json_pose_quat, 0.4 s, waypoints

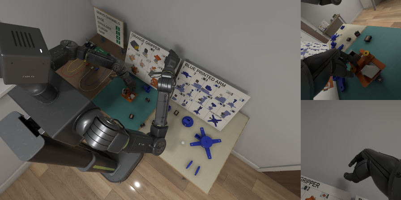R 583 -146 391, 63 56 -54, 68 -7 73, 11, tips 13 23 104, 13 56 105, 6 36 62, -9 33 56, -18 34 49. L 407 27 76, 1 -1 -100, 15 99 -1, 0, tips 1 -30 105, 25 -49 106, 5 -37 62, -9 -35 56, -18 -34 50. Base. Camera 80 -445 1049, 32 29 -90, 61 -79 -4
{"right": {"position": [0.583, -0.146, 0.391], "rotation": [0.074, 0.558, 0.677, 0.475], "gripper": 0.011, "thumb": [0.013, 0.023, 0.104], "index": [0.013, 0.056, 0.105], "middle": [0.006, 0.036, 0.062], "ring": [-0.009, 0.033, 0.056], "little": [-0.018, 0.034, 0.049]}, "left": {"position": [0.407, 0.027, 0.076], "rotation": [0.005, 0.077, 0.997, -0.005], "gripper": 0.000, "thumb": [0.001, -0.030, 0.105], "index": [0.025, -0.049, 0.106], "middle": [0.005, -0.037, 0.062], "ring": [-0.009, -0.035, 0.056], "little": [-0.018, -0.034, 0.050]}, "base": [0.000, 0.000, 0.000]}

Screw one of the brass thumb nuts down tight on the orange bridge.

{"right": {"position": [0.584, -0.146, 0.391], "rotation": [0.075, 0.557, 0.677, 0.475], "middle": [0.005, 0.036, 0.061], "ring": [-0.009, 0.034, 0.055]}, "left": {"gripper": 0.011, "thumb": [0.013, -0.023, 0.105], "index": [0.013, -0.056, 0.106], "middle": [0.005, -0.037, 0.061], "ring": [-0.009, -0.035, 0.055]}}
